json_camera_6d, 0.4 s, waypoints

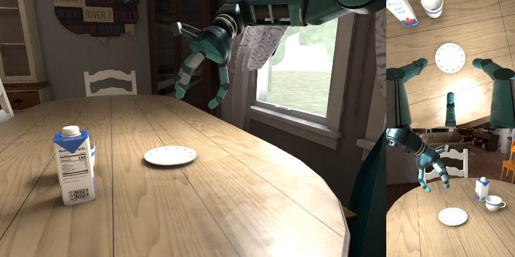R -4 -86 604, -41 87 27, 38 -10 92, 101, tips 0 -60 152, 51 29 153, -50 29 153. Camera 241, -1 -97 -25
{"arm": {"position": [-0.004, -0.086, 0.604], "rotation": [-0.826, -0.484, 0.290, 0.383, -0.103, 0.918], "gripper": 0.101, "thumb": [0.000, -0.060, 0.152], "index": [0.051, 0.029, 0.153], "middle": [-0.050, 0.029, 0.153]}}

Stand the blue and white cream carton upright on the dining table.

{"arm": {"position": [-0.083, -0.049, 0.535], "rotation": [-0.822, -0.559, -0.113, -0.032, -0.153, 0.988], "gripper": 0.104, "thumb": [0.000, -0.060, 0.152], "index": [0.053, 0.030, 0.153], "middle": [-0.053, 0.030, 0.153]}}
